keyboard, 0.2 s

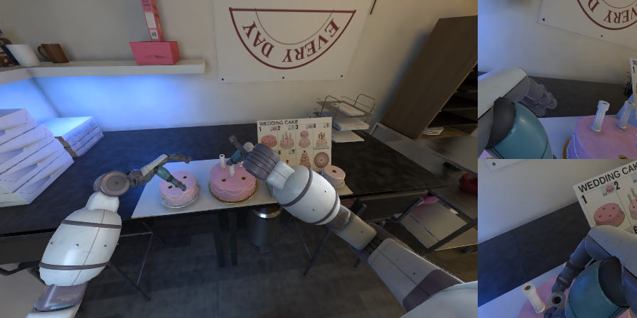R -29 419 544, -63 69 37, 52 1 86, 7, tips 21 39 153, 24 77 155, 9 55 79. L -235 468 516, 75 63 23, 5 28 -96, 119, tips 21 14 152, 30 -130 154, 6 -130 154. Base. Head -18 37. Camera 1473, 0 61 79, 100 0 0

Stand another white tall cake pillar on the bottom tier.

R> a25 f4 s6 x7 thumb 2 0 0
